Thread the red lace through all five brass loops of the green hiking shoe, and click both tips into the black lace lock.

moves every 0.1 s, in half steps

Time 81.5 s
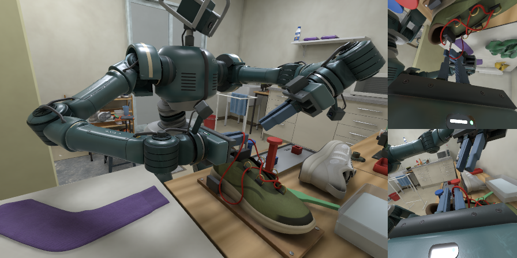C519 R531535360582500557557500418007e415534358 L538529355428568511486500401016e586501423

hold
hold
hold
hold
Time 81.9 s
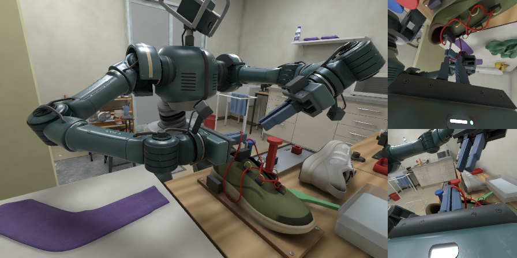C519 R531535360582500557557500418002e415534358 L538529355428568511486500401016e586501423

hold
hold
R500506500
R500512500
R500516500
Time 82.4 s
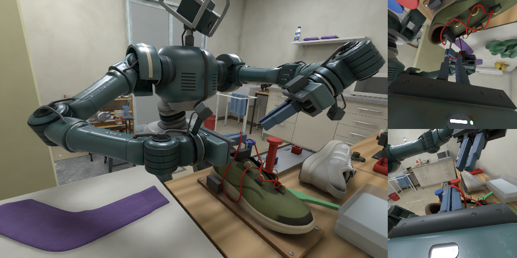C519 R531535360582499557557499418002e416534358 L538528355428568510486500401016e586501423

R500522500
R500526500
R500528500
hold
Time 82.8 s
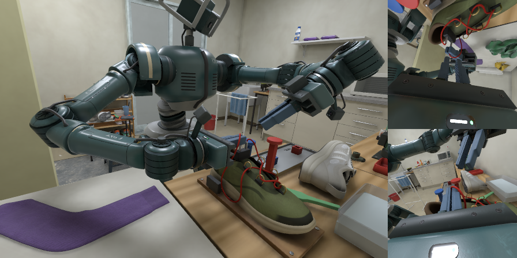C519 R531537361582498557557499418002e416536359 L538528355428568510486500401016e586501423

hold
R499522497
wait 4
L500502496
hold
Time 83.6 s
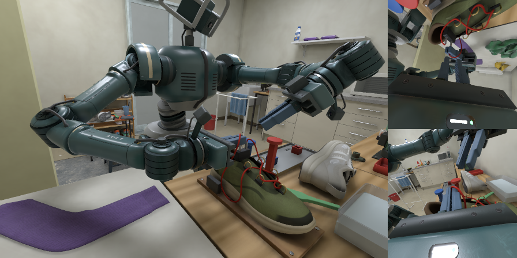C519 R531537361582498557557499418002e416536359 L538529355428568510486500401016e586501423

hold
hold
R499508497
R499498497
R499500497
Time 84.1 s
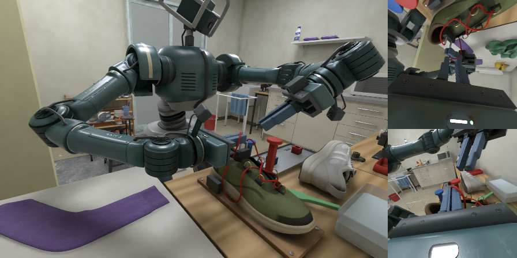C519 R531536360582498557556499417002e416535359 L538529355428568510486500401016e586501423

hold
hold
hold
hold
L499500502
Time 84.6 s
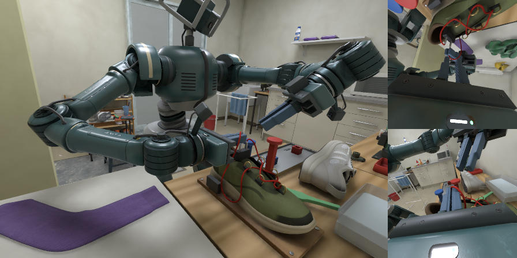C519 R531535360583499556556500417002e416535359 L538529355428568511486500401016e586501423

hold
hold
hold
R500502500
R500498500
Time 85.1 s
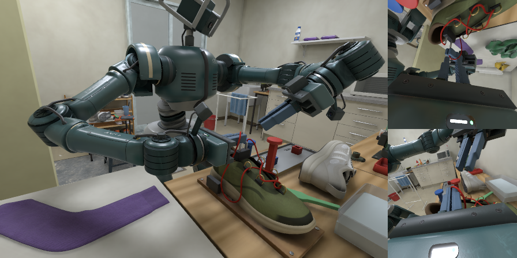C519 R531535360583500556556500417002e416535359 L538529355428568510486500401016e586501423

R500498500
hold
hold
hold
R500500500500500500516
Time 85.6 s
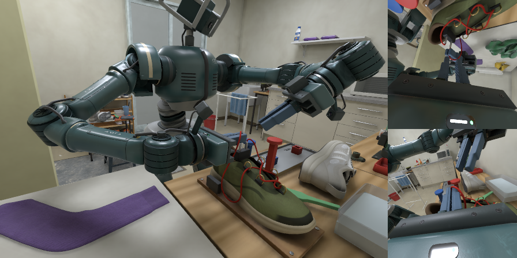C519 R531535360583500557557500417002e416534358 L538529355428568511486500401016e586501423

hold
hold
hold
L502500501500500500525
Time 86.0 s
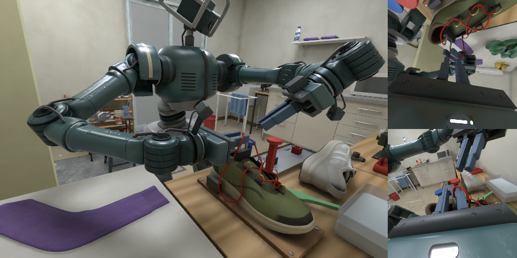C519 R531535360582500557557500418018e416534358 L538529355428568511486500401016e586501423

R491498495 L504500500
R481494488 L507498499
R468488479 L510494498
R457484471500500500532e471474503 L514490498
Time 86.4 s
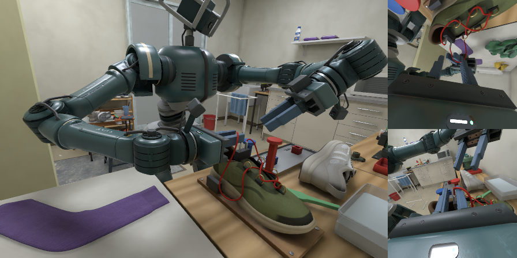C519 R526533357583500556556500417018e413533359 L539528355428568510486500401041e586501423

R445478462 L519488499
R443472459 L522488498
R452476466 L519490499
R466484478 L514494498
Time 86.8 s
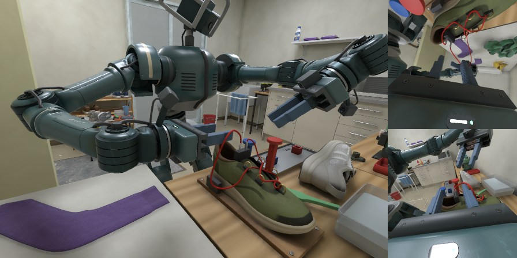C519 R515529350583500556556500417046e407527360 L543526354428568511486500401041e585499423

R483492489
R494496495 L503498499
hold
R498500499
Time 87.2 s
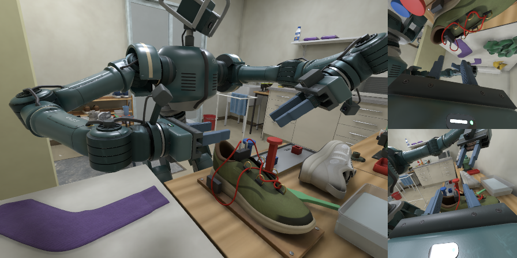C519 R513527348583500557557500417050e406526360 L544525354428568511486500401041e585499423

hold
hold
hold
hold
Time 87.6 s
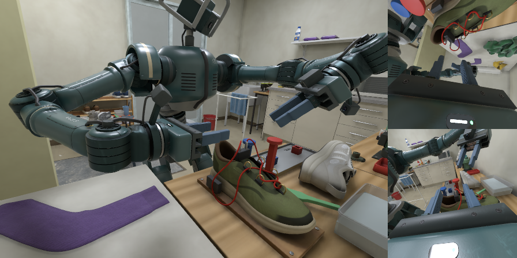C519 R513528348583500556556500417050e406526360 L544525354428568511486500401041e585499423

hold
hold
hold
hold
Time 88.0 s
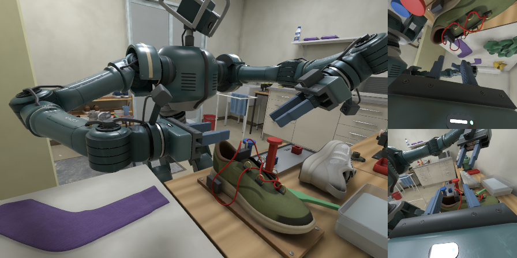C519 R513528348583500556556500417050e406526360 L544525354428568511486500401041e585499423

hold
hold
hold
hold
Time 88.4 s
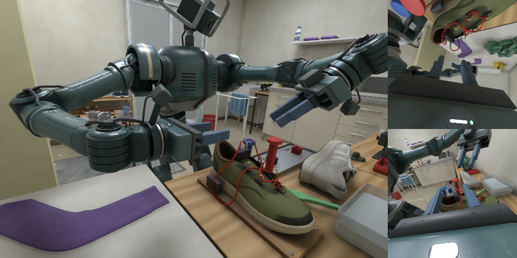C519 R513528348583500556556500417050e406526360 L544525354428568511486500401041e585499423

done
